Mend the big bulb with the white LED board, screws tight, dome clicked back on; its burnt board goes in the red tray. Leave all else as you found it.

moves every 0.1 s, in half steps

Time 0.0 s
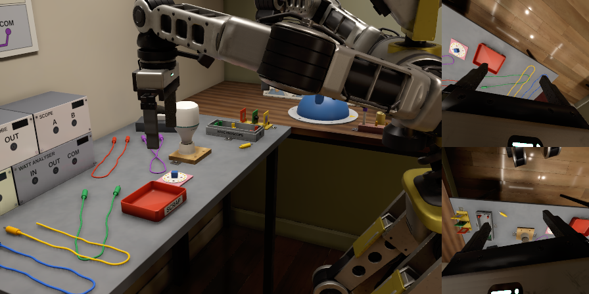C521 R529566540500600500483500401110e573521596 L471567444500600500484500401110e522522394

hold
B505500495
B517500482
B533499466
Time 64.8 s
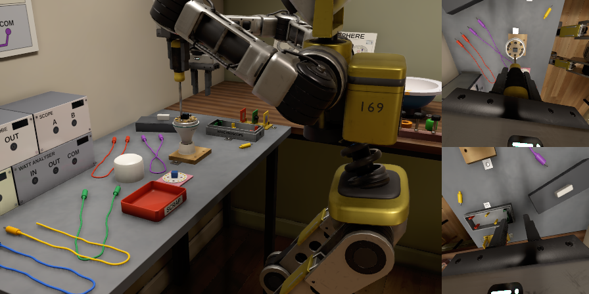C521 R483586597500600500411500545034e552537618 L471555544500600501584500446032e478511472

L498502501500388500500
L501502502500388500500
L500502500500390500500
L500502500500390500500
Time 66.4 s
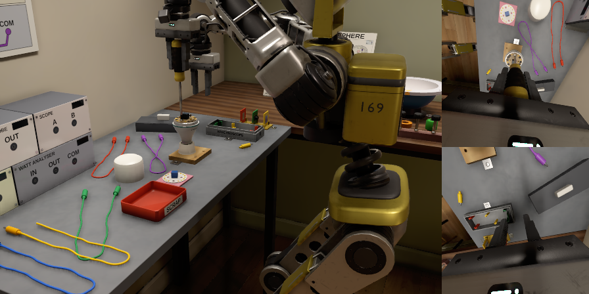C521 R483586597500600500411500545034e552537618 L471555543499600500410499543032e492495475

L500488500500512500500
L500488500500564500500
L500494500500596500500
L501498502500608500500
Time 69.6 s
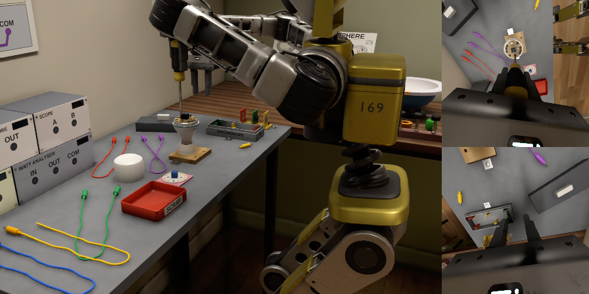C521 R483586597500600500411500545034e552537618 L471555544500600500565500424032e477512473

L498502501500392500500
L498502501500394500500
L500502500500394500500
L500502500500392500500
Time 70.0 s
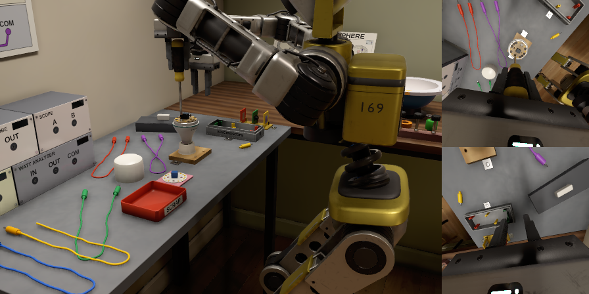C521 R483586597500600500411500545034e552537618 L471555544500600501600500494032e479509472

L500502500500392500500e514478498
L500502500500394500500
L500502500500394500500
L500502500500392500500
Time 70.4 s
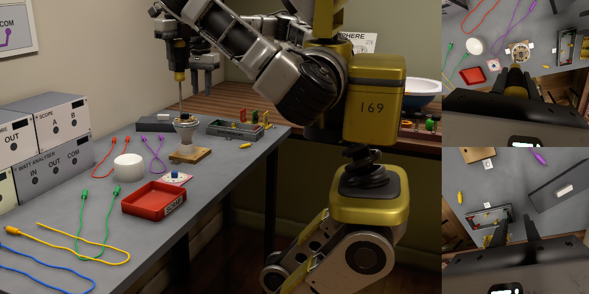C521 R483586597500600500411500545034e552537618 L471555544500600501574500567032e482505472

L500502500500392500500
L500502500500394500500
L500502500500394500500
L500502500500394500500
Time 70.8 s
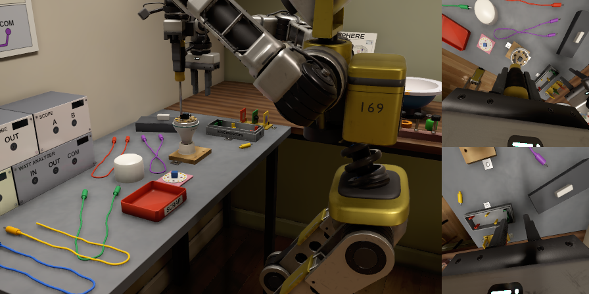C521 R483586597500600500411500545034e552537618 L471555544499600501513499599032e485501473

L500502500500394500500
L500502500500392500500
L500502500500392500500
L500502500500394500500
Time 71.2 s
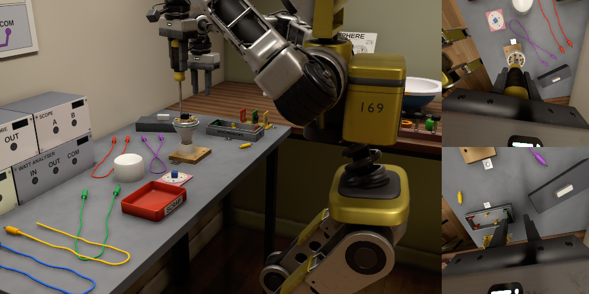C521 R483586597500600500411500545034e552537618 L471555544499600500430499572032e489498474

L500502500500400500500
L500502500500436500500
hold
hold
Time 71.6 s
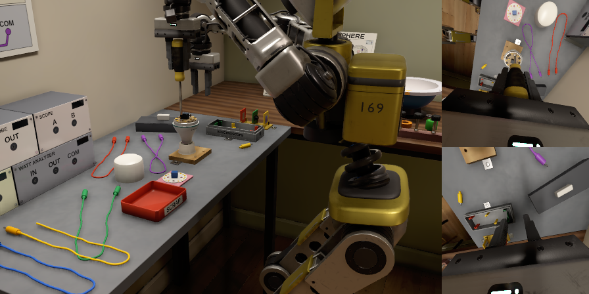C521 R484586597500600500411500545034e552537618 L471555544499600500405499532032e492496475

hold
L500494500500516500500
L500488500500538500500
L498488501500570500500
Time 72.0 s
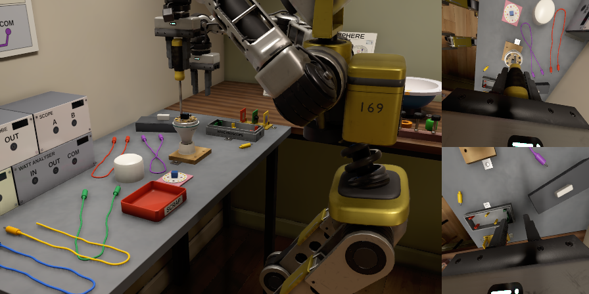C521 R483586597500600500411500545034e552537618 L471554544499600500410499543032e491496474

L500494500500596500500
L500498500500610500500
L500498500500612500500
L500500500500612500500e482514495
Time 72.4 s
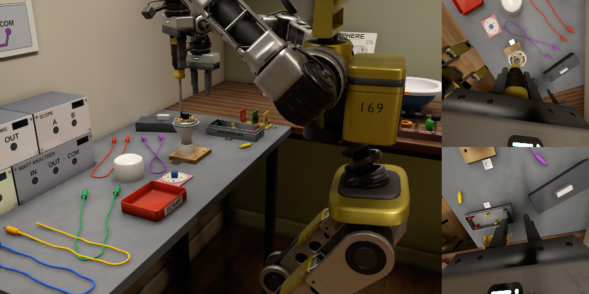C521 R483586597500600500411500545034e552537618 L471553544499600500466500594032e486500473

L500500500500610500500
L500498500500610500500
L501500502500612500500
L500500500500612500500
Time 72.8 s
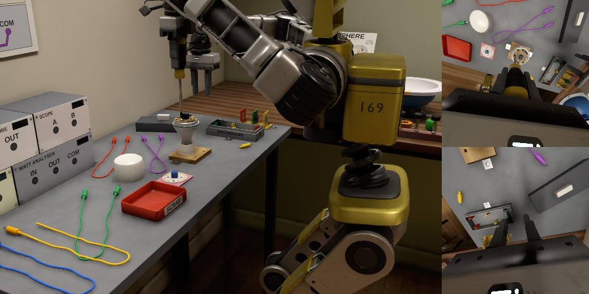C521 R483586597500600500411500545034e552537618 L471554544499600501546500589032e483504472

L500500500500612500500
L500498500500612500500
L501500502500612500500e489514501
L502500499500612500500
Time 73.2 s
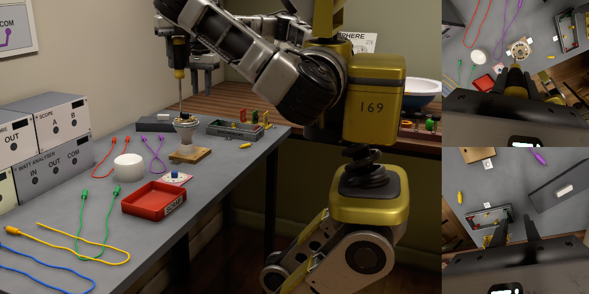C521 R483586597500600500411500545034e552537618 L471554544500600501597500525032e479508472

L502500499500612500500
L500498500499612498500
L500498500499610498500
L502500499500610500500
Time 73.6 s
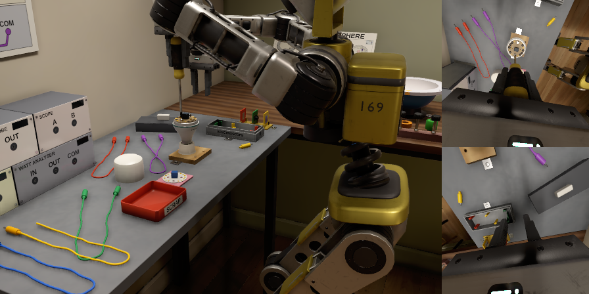C521 R483586597500600500411500545034e552537618 L471553544501600500584499446032e477512473

L502500499500612500500
L500500500500612500500e497510503
L500500500500612500500
L500498500500612500500
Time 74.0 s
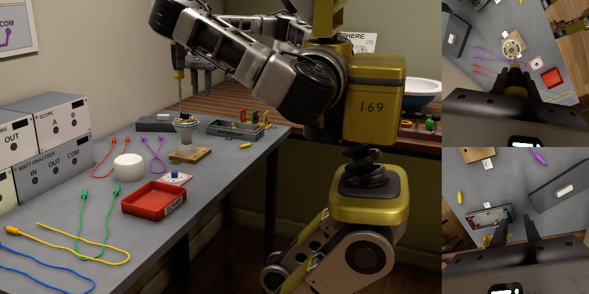C521 R483586597500600500411500545034e552537618 L471554544501600500516500401032e476515474

L500500500500606500500
L500508500500572500500
L500514500
L501510502500468500500
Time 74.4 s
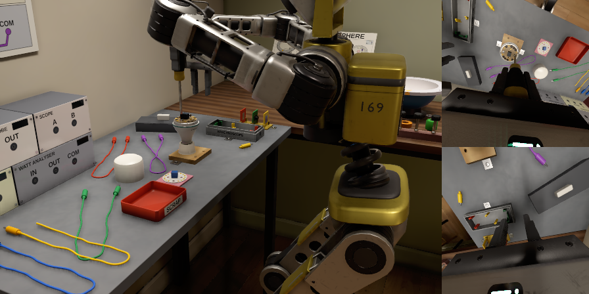C521 R483586597500600500411500545034e552537618 L471555544501600499464500407032e475517474

L500502500500420500500
L501502502500396500500
L500502500500392500500
L501502502500392500500e507482497
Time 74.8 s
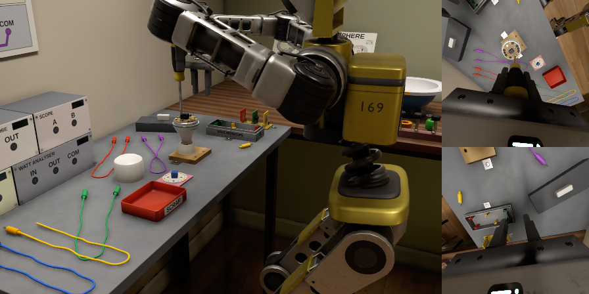C521 R483586597500600500411500545034e552537618 L471555544501600500531500405032e475515473

L500502500500392500500
L500502500500394500500
L498502501500394500500
L498502501500392500500
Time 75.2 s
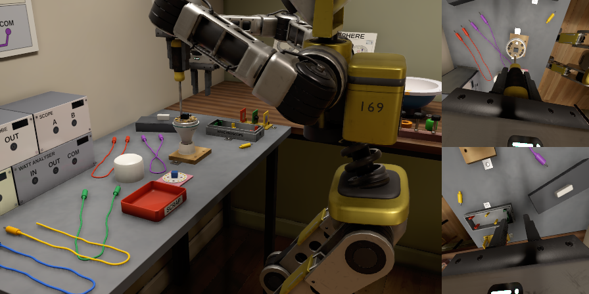C521 R483586597500600500411500545034e552537618 L471555544501600501590500456032e477512473

L498502501500392500500
L500502500500394500500e513480499
L500502500500394500500
L500502500500392500500
